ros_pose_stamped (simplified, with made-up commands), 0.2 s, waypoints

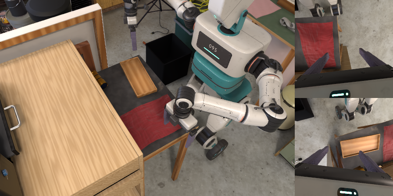R 315 -420 140, 8 18 -98, 49 85 20, 128. L 511 183 153, 0 0 -100, 0 100 0, 128. Base. Camera 906 488 1064, -36 -47 -81, -80 60 1
right_pose: {position: {x: 0.3150, y: -0.4199, z: 0.1401}, orientation: {x: 0.259, y: 0.961, z: 0.098, w: 0.016}}
right_gripper: {position: 0.1280}
left_pose: {position: {x: 0.5105, y: 0.1832, z: 0.1533}, orientation: {x: 0.000, y: 1.000, z: 0.000, w: 0.000}}
left_gripper: {position: 0.1280}
base: {forward: 0.0000, left: 0.0000, turn_left: 0.000}

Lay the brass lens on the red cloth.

right_pose: {position: {x: 0.3506, y: -0.3987, z: 0.1267}, orientation: {x: 0.351, y: 0.929, z: 0.115, w: 0.009}}
left_pose: {position: {x: 0.5101, y: 0.1833, z: 0.1535}, orientation: {x: 0.000, y: 1.000, z: 0.000, w: 0.000}}
base: {forward: -0.0006, left: 0.0000, turn_left: 0.000}
